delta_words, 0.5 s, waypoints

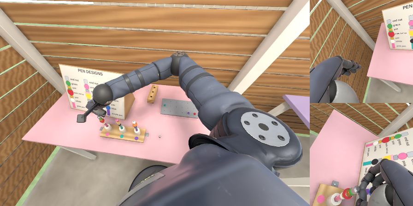R -281 464 280, 0 100 0, -91 0 41, 0, tips 17 42 105, 20 51 106, 7 45 63, -10 43 56, -22 42 51. L -514 181 53, 0 100 0, 56 0 -83, 96, tips 15 12 123, 21 -106 124, 4 -106 125, -13 -107 122, -28 -104 102. Base. Head -34 52. Camera 623, 0 79 62, 100 0 0

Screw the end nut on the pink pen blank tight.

R up 1 near 1t505522483i505477483m500500500r499500501l500500500 L near 2 tipaway 0 B500500500
